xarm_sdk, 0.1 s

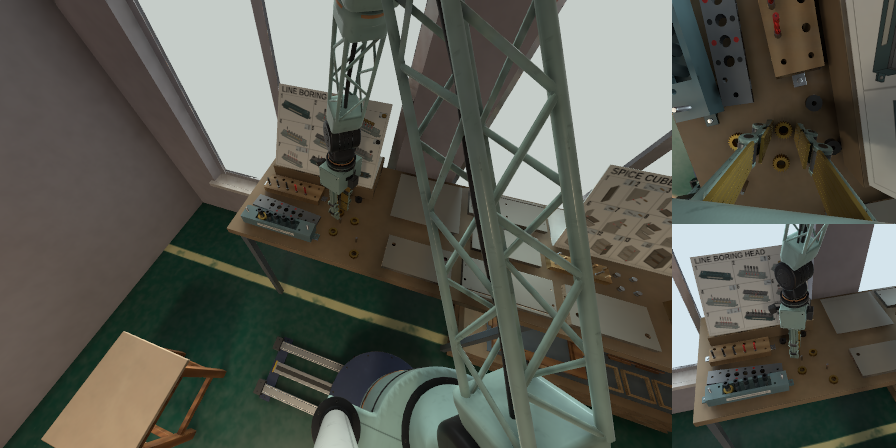R 579 403 29, 0 0 -100, 94 -35 0, 43. Base. Camera 46 233 781, 52 18 -84, 33 -94 0
arm.set_servo_cartesian([578.9, 402.6, 29.3, -179.9, 0.2, 69.6])
arm.set_gripper_position(208)
base.move(0.0, 0.0, 0.0)

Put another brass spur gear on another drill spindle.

arm.set_servo_cartesian([579.0, 402.7, 29.8, -179.9, 0.2, 69.5])
arm.set_gripper_position(27)
